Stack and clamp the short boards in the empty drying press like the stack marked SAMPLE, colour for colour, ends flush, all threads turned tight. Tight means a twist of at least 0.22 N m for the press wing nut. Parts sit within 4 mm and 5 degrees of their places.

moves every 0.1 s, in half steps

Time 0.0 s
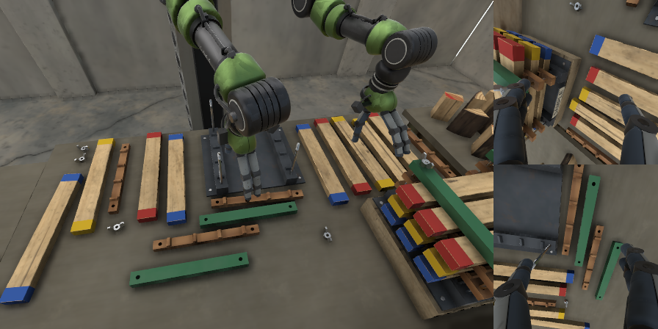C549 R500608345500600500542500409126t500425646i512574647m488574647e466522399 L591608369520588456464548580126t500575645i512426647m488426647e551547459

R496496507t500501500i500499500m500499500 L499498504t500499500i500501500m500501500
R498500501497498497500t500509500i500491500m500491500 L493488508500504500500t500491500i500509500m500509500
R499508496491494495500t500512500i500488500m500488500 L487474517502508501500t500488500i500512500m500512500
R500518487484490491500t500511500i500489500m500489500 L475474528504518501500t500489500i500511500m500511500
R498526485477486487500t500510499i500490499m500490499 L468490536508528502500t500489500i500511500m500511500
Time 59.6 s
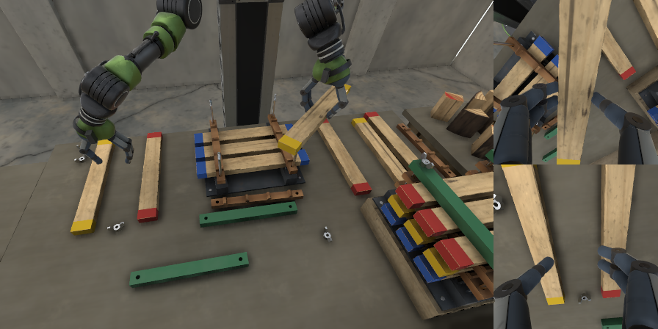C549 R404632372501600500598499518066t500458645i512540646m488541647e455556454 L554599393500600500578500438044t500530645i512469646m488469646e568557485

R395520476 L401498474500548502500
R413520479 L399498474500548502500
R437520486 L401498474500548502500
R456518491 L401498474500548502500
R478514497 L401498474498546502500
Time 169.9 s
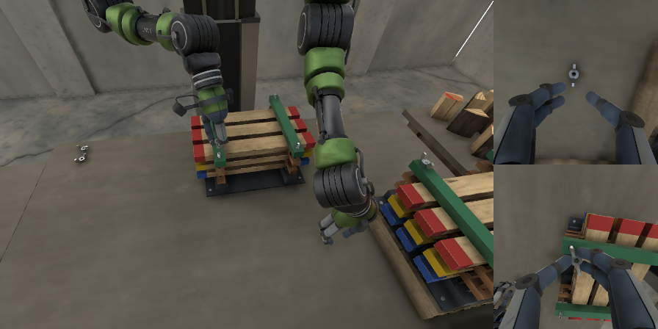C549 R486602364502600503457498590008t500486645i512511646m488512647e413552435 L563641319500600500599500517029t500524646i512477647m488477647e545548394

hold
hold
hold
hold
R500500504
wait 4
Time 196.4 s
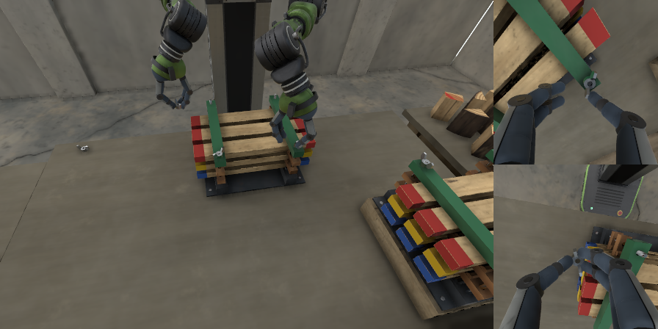C549 R450609412500600500590500543008t500487645i512511647m488513647e438550501 L533608372500600500583500444036t500528646i512475647m488475647e548553463

L488500561
L517500557
L541500547t500496499
L555500515500500500500
L555502487
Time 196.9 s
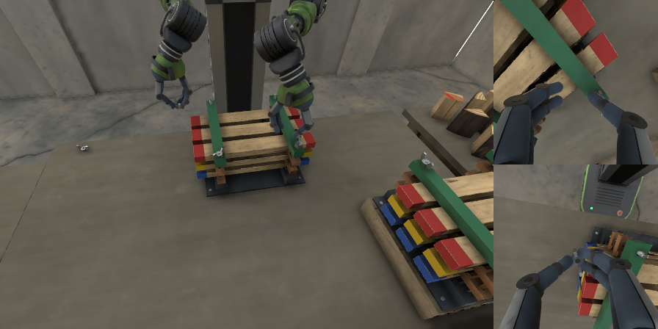C549 R450609412500600500590500543008t500487645i512511647m488513647e438550501 L534608381500600500582500443035t500526645i512473646m488473647e551555472

Rt500506498m500492497 L538502462
L513502449t500504501
L483500449
L460498460t500505501
L447498487t500504501
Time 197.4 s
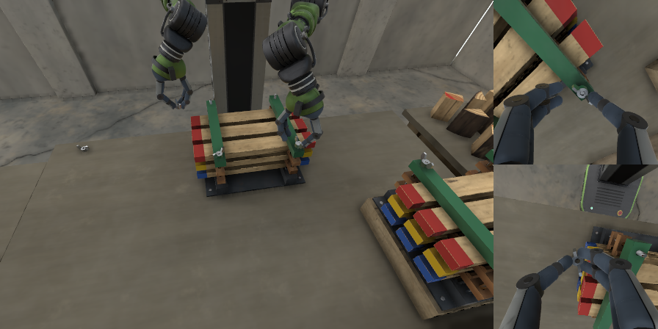C549 R450609412500600500590500543008t500487645i512511647m488513646e438551500 L537608373500600500583500444038t500529646i512473646m488473647e550554465

L447498515
L464498540
L487500555t500497499
L513500555t500495499
L539500548t500493499
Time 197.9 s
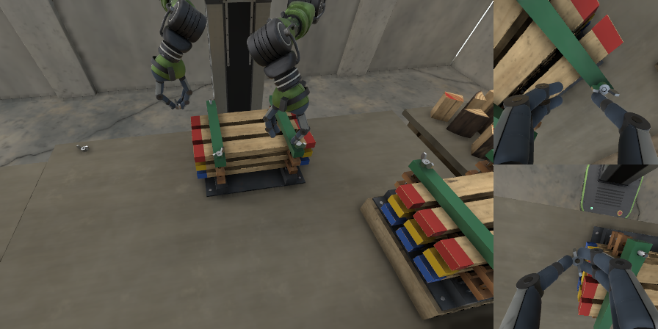C549 R450609412500600500590500543008t500487645i512511647m488513646e438550501 L530608378500600499582500443041t500531646i512473646m488473647e549555468

L553500523
L558502497
L544502469
L521502451
L489500447t500504501
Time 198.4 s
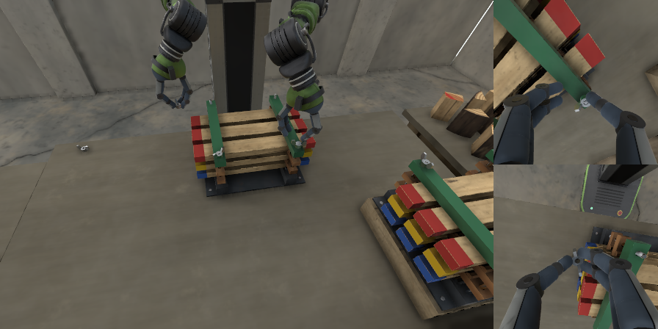C549 R450609412500600500590500543008t500487645i512511647m488513646e438551501 L539609377500600500582500443034t500524645i512473646m488473647e551555469

L467500456t500505501
L449498481
L445498507t500503500
L458498536
L479498553t500498499
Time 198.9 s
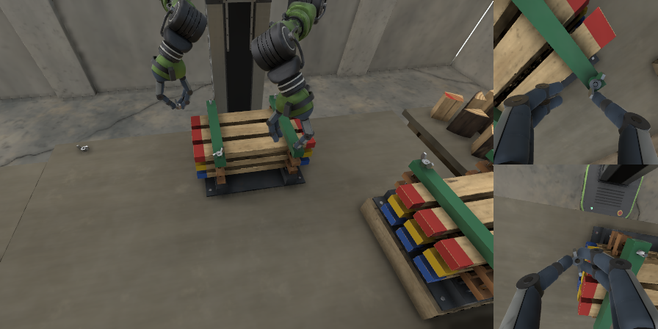C549 R450609412500600500590500543008t500487645i512511647m488513646e438550501 L531609373500600500583500444042t500533646i512473646m488473647e548554464

L507500557t500496499
L533500550t500494499
L550500529t500495499
L558502503t500496500
L548500475
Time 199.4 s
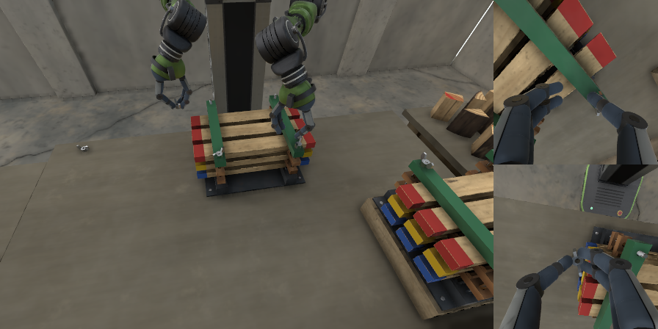C549 R450609412500600500590500543008t500487645i512511647m488513646e438550501 L535609381500600500582500443034t500525644i512473646m488473647e551556472

L529502454
L499500448t500504501
L473500452t500506501
L453500475t500506501
L444498499t500505501
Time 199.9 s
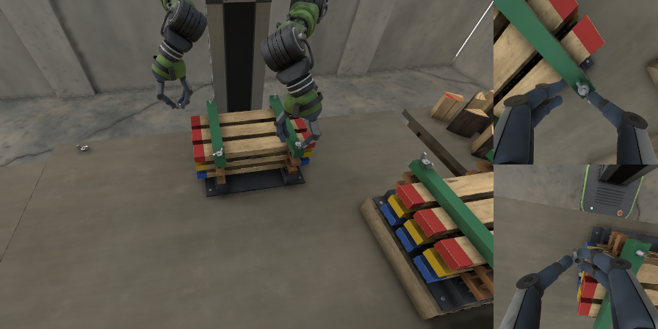C549 R450609412500600500590500543008t500487645i512511647m488513646e438551500 L536609372500600500583500444038t500529646i512473646m488473647e549554464

L454498529
L473498548
L501500556t500497500
L525500552t500495499
L550502537t500495499
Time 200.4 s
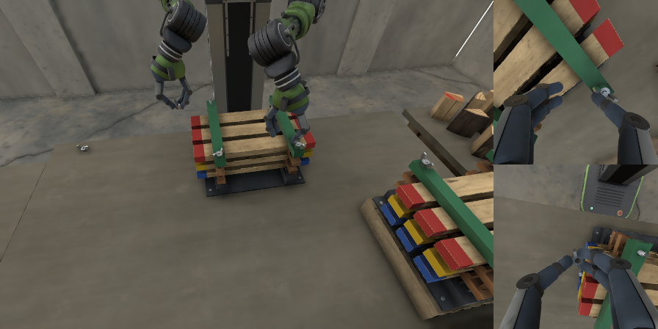C549 R450609412500600500590500543008t500487645i512511647m488513646e438550501 L531609379500600499582500443041t500531646i512473646m488473647e550555469

L559500512t500495499
L551500481
L535502458
L505502448t500503501
L479500451t500505501
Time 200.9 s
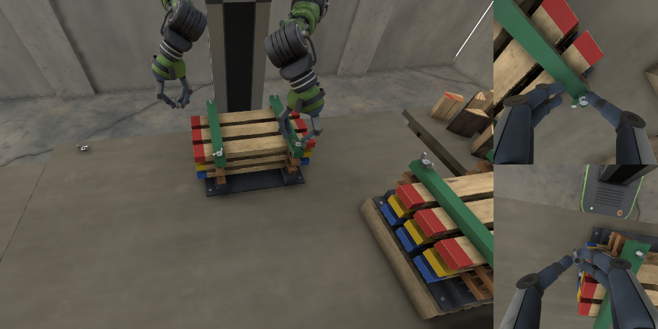C549 R450609412500600500590500543008t500487645i512511647m488513646e438551501 L539609376500600500583500444033t500524645i512473646m488473647e551555468

L456498469t500506501
L444498491
L453498521t500502500
L467498542t500499500
L481498541t500497500
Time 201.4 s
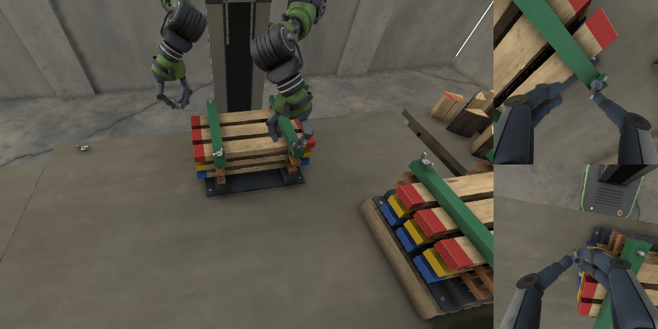C549 R450609412500600500590500543008t500487645i512511647m488513646e438550501 L531609374500600500583500444044t500534646i512473646m488473647e548554465

Lt500494499
L499500520t500491499
Lt500489498
Lt500489498
Lt500490498
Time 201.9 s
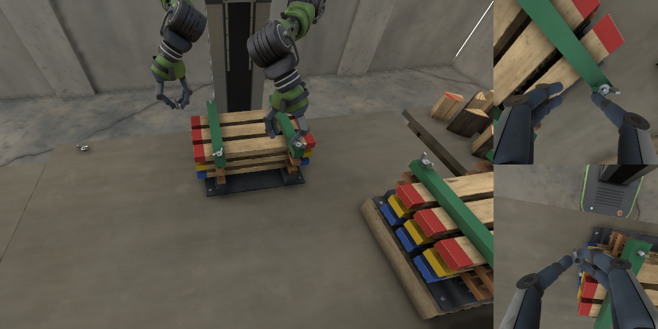C549 R450609412500600500590500543008t500487645i512511647m488513646e438550501 L530609377500600499582500443040t500530646i512473646m488473647e549554467

Lt500492498
hold
hold
R508494504500494500500 L502480506t500498500
R518490507500488500500 L506460508t500499500
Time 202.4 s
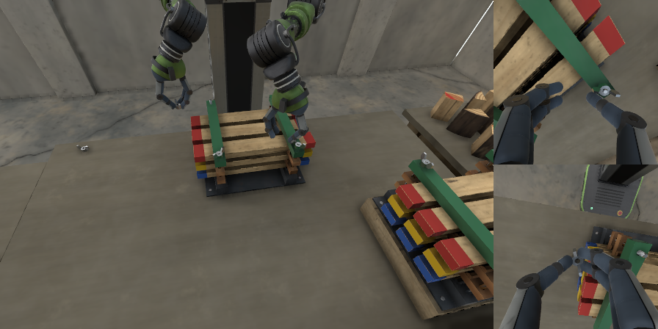C549 R450609412500600500590500543008t500487645i512511647m488513646e437550501 L530609377500600500582500443034t500524644i512473646m488473647e549554467

R531482512500478500500 L529444524500496500500
R543478515498470500500 L556444539500494500500t500503501
R553472517498462500500 L585460557500492500500t500504501
R561468520500456500500 L602478570500490500500t500504501
R567468522500454500500 L614496577500488500500
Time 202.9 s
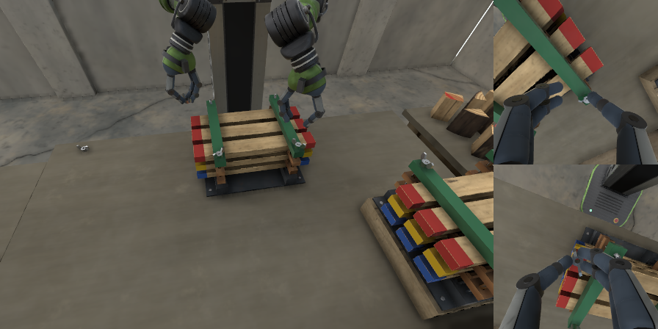C549 R459605414499600500579501561008t500487645i512511647m488513646e431549500 L541600385500600500585500447036t500527645i512473646m488473647e553556476

R569470522500452498500 L617506581500488500500
R569480522500452498500 L617510581500488498500
R567486522500452498500 L615512581500488498500
R567494522500452498500 L612512577500490498500
R567496522500452498500 L606512573500490500500
